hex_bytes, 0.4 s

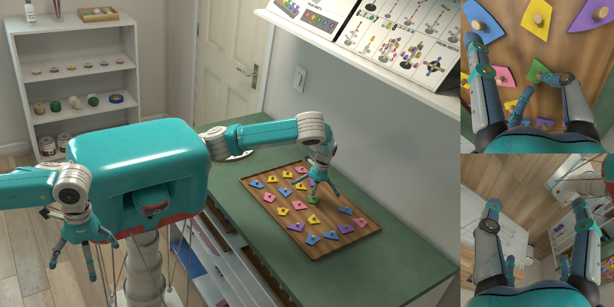R -278 772 650, 0 100 0, 87 0 49, 126, tips 0 -73 123, 72 0 123, 0 72 123, -72 0 123. L 439 1037 1274, -1 100 1, 32 0 95, 21, tips 0 17 123, 92 0 112, 0 -17 123, -96 0 109. Base. Camera 1094, 5 57 82, 100 -9 0

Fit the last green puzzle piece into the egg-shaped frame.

8008008008008008000008008008008008008008008008008008008007CC7F58577EE7F77F4D678008008008118007ED800800800800800800800800800
